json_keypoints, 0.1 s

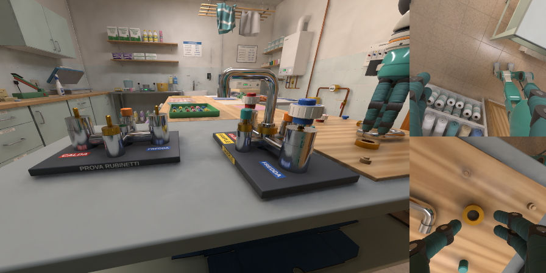R 262 -539 926, 0 3 -100, -16 99 3, 45, tips 0 -32 146, 12 30 147, -12 30 146. L 301 380 1116, 0 0 -100, 0 -100 0, 126, tips 0 75 145, 12 -74 147, -12 -74 147. Base. Head -30 20. Camera 184 -47 1010, 81 -47 -34, -50 -87 0
{"right": {"points": [262.5, -542.6, 1045.8, 267.3, -570.9, 924.8, 257.0, -506.9, 926.8], "thumb": [0.0, -31.7, 145.6], "index": [11.5, 30.1, 147.0], "middle": [-11.5, 30.3, 146.3]}, "left": {"points": [300.2, 379.7, 1236.4, 300.7, 306.9, 1116.2, 300.8, 453.0, 1116.6], "thumb": [0.0, 75.1, 145.4], "index": [11.5, -74.0, 146.6], "middle": [-11.5, -74.0, 146.6]}, "base": [0.0, 0.0, 0.000], "head": [-0.523, 0.349]}

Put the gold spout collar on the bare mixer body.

{"right": {"points": [261.2, -546.4, 1042.6, 266.2, -575.3, 921.8, 255.9, -511.0, 923.6], "index": [11.5, 30.8, 146.9], "middle": [-11.5, 30.6, 146.7]}, "left": {"points": [300.4, 379.8, 1236.3, 300.8, 307.1, 1116.1, 300.9, 453.2, 1116.5]}, "base": [0.0, -0.2, 0.000]}
